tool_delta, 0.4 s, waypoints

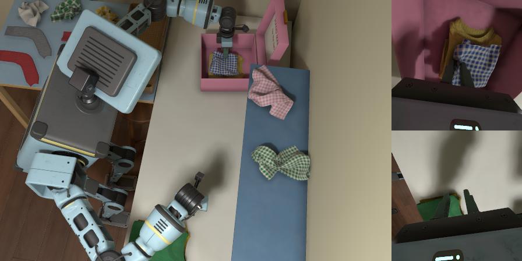R -23 1435 408, 3 98 17, 99 0 -13, 33. L 125 1555 1155, 0 99 -16, -1 -16 -99, 16. Base. Camera 2399, -1 90 44, 100 1 0

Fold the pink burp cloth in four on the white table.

R500500500 L500491500506501500518 B500500500
